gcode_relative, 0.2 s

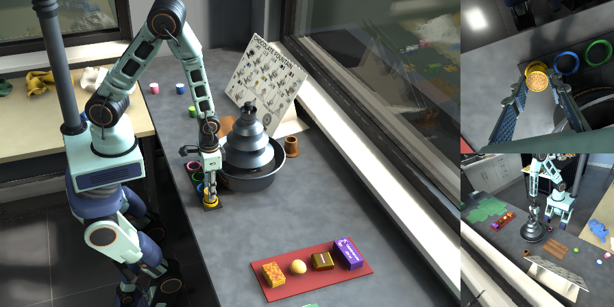R 304 -130 824, -1 0 -100, 8 100 0, 39. Base. Camera -76 -1336 1971, 28 74 -62, 94 -35 0

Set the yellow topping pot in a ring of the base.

G91 G1 X0.5 Y0.3 Z-9.8 A0.0 B0.0 C0.0 S35.8
